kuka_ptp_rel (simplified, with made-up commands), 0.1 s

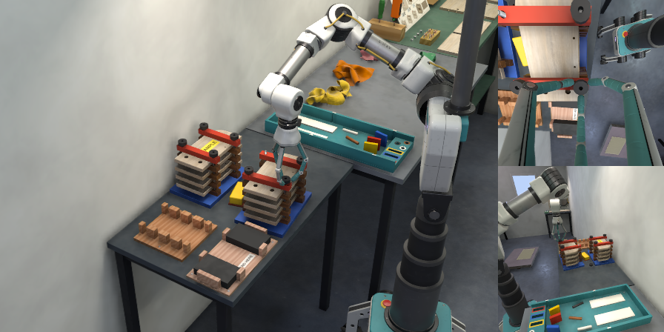R joints 122 13 -122 93 -60 67 109, 481 51 197, 0 0 -100, -72 70 0, 33, tips 0 -23 199, 20 12 198, -20 11 199. Torso joints 352. Base. Camera 227 1748 1437, 18 -80 -57, -98 -22 0

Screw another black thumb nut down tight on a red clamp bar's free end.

PTP_REL {A1 -1.04, A2 0.36, A3 1.35, A4 -0.18, A5 -1.13, A6 1.03, A7 -11.97}
GRIP(37.5)
SET_thumb({thumb_x 0.0, thumb_y -1.6, thumb_z 0.1})
SET_index({index_x 0.9, index_y 0.4, index_z 0.0})
